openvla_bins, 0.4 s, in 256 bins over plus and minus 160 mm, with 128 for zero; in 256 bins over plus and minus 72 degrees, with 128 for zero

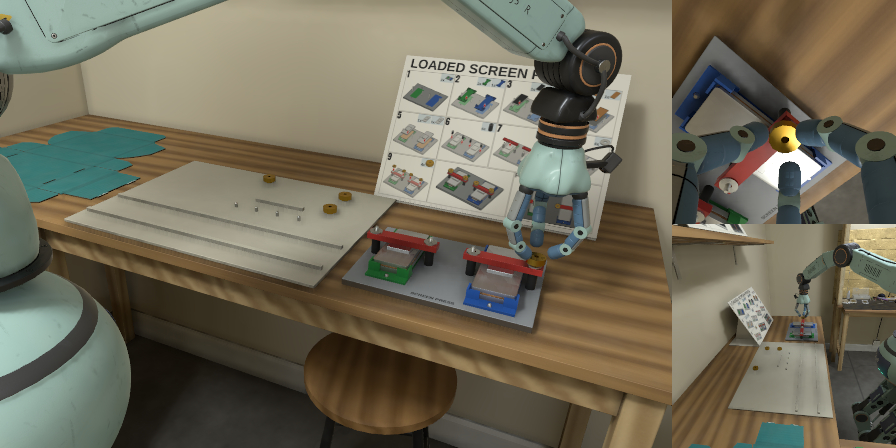R 284 30 761, -2 90 43, -22 41 -88, 28, tips 0 -22 146, 19 7 145, -18 16 146. Base. Camera 424, 3 -90 -42

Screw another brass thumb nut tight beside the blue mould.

94 99 147 129 88 109 59 128 127 128 130 132 129 126 126 128 128 128 128
